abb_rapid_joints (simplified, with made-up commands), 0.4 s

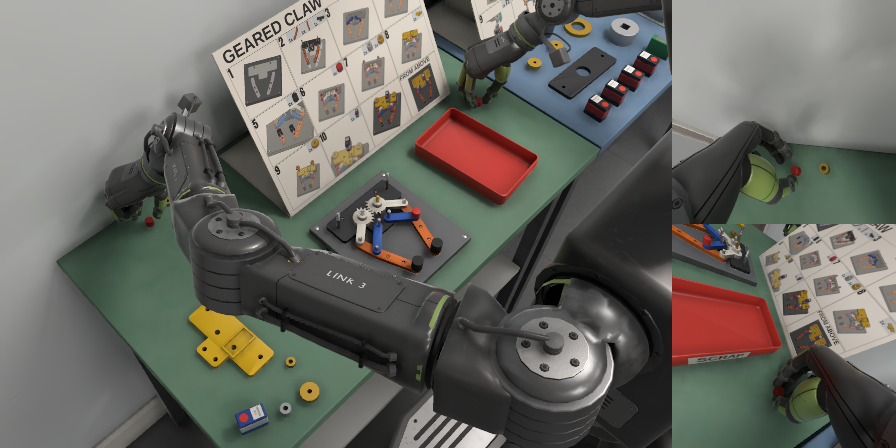R joints 76 69 -104 87 118 -34 -52, 476 -348 15, 0 0 -100, 64 77 0, 8, tips 15 34 125, 24 57 126, 6 57 126, -10 40 66, -21 39 60. L joints 82 21 -108 47 59 -59 83, 686 269 37, -1 1 -100, -77 -64 0, 22, tips 15 -28 124, 23 -65 125, 6 -65 125, -10 -40 66, -21 -40 60. Torso joints 385. Base. Camera 16 492 915, 40 -40 -82, -70 -71 0
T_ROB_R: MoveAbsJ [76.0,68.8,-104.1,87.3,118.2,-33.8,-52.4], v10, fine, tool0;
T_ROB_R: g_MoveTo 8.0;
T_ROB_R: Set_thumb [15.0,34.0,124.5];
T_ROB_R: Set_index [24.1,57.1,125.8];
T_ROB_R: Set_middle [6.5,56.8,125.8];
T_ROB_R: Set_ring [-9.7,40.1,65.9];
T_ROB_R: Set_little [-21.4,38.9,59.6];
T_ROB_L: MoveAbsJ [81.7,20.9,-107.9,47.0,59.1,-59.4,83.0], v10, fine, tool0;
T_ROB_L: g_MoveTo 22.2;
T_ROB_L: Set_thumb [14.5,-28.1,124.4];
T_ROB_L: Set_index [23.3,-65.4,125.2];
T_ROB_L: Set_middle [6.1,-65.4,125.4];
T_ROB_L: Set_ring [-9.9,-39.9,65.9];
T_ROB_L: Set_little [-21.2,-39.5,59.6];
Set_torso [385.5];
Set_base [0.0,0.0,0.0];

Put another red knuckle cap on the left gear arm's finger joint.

T_ROB_R: MoveAbsJ [75.8,68.6,-104.2,87.1,118.2,-33.8,-52.4], v10, fine, tool0;
T_ROB_R: g_MoveTo 0.0;
T_ROB_R: Set_thumb [15.9,42.6,121.7];
T_ROB_R: Set_index [22.5,52.6,123.8];
T_ROB_R: Set_middle [6.5,52.6,123.9];
T_ROB_R: Set_ring [-9.7,40.1,62.9];
T_ROB_R: Set_little [-20.4,38.9,56.6];
T_ROB_L: MoveAbsJ [81.7,20.9,-107.9,46.9,59.1,-59.4,83.0], v10, fine, tool0;
T_ROB_L: g_MoveTo 22.7;
T_ROB_L: Set_thumb [14.6,-28.0,124.4];
T_ROB_L: Set_middle [6.2,-65.2,125.5];
T_ROB_L: Set_ring [-9.9,-40.6,65.1];
T_ROB_L: Set_little [-20.9,-39.6,59.3];
Set_base [-0.1,-0.2,0.0];
